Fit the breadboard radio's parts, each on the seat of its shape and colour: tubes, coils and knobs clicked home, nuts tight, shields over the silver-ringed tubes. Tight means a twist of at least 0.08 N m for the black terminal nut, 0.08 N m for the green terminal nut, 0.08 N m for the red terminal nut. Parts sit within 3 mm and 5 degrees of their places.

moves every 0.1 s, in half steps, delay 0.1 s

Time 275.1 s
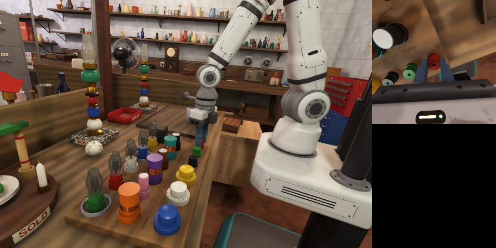C520 R517576403500600500564500577025e568438405

R497500502503614501500
R497500502503612501500
R498500504502612499500
R498500504502614499500
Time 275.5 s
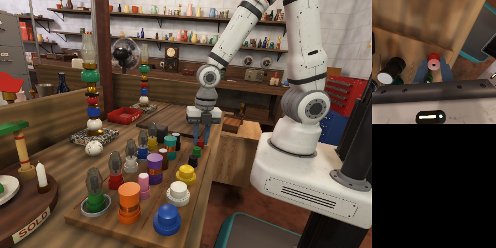C520 R517576403500600499600500505025e568438405

R499500503502614499500
R499500503502612499500
R499500503501612497500
R499500503501614497500
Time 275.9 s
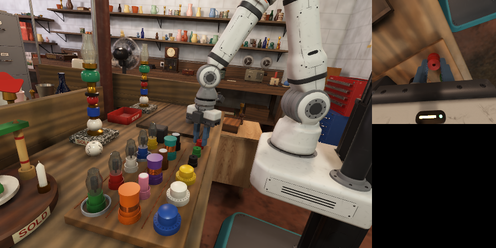C520 R517576403499600500571500430025e568438405

R499500503501590497500
R501500502501544497500
hold
hold
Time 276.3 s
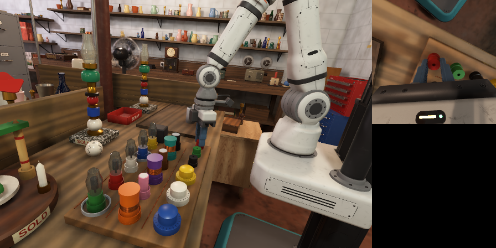C520 R517576403500600500528500404025e568438405

R501500502500500500510
R501500502500500500509
hold
hold
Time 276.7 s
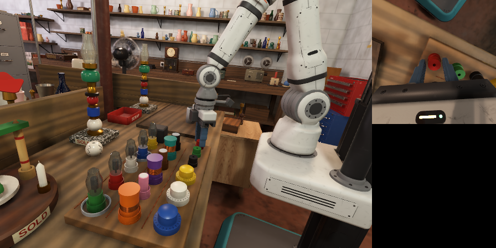C520 R517576404499600500527500404035e568438405

R500500500500492500500
R500500500500454500500
R500500500500412500500
R500500500500392500500
